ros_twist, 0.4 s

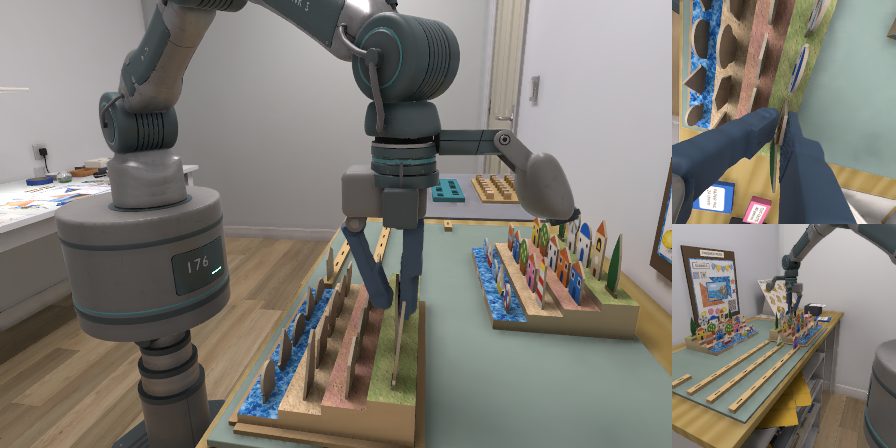R 689 -219 117, 0 0 -100, 96 27 0, 8. Base. Camera 822 -616 335, -45 85 -29, 89 46 -3

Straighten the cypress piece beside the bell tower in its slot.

twist: {linear: {x: 0.010, y: -0.002, z: 0.136}, angular: {x: 0.01, y: 0.01, z: 0.00}}
gripper: {position: 0.014}
cmd_vel: {linear: {x: 0.000, y: 0.000}, angular: {z: 0.000}}
